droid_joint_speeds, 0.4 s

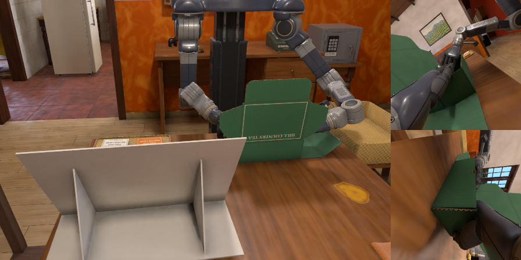R joints 1 4 1 104 43 -65 -103, 501 -102 786, 70 1 -71, 10 99 11, 5, tips 8 37 121, 21 55 122, 5 59 123, -13 61 121, -28 63 110. L joints 55 44 -75 69 111 -77 -83, 458 115 772, -6 -52 -85, -12 85 -51, 27, tips 50 -106 74, 27 -144 97, 4 -153 102, -17 -145 98, -40 -123 85. Torso joints 499. Base. Camera 1436 -325 1304, -90 10 -43, 11 99 0

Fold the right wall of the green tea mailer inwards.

[0.00, 0.01, 0.00, 0.05, -0.02, -0.04, 0.05, 0.87, -0.015, -0.047, 0.013, 0.000, 0.017, 0.003, 0.001, 0.011, 0.000, -0.001, 0.016, 0.001, 0.000, 0.008, 0.000, -0.02, -0.02, 0.00, 0.02, -0.02, 0.03, 0.01, 0.71, 0.006, 0.002, 0.002, 0.000, 0.000, 0.000, 0.000, 0.000, 0.000, 0.000, 0.000, 0.000, 0.000, 0.000, 0.000, 0.000, 0.000, 0.000, 0.000]
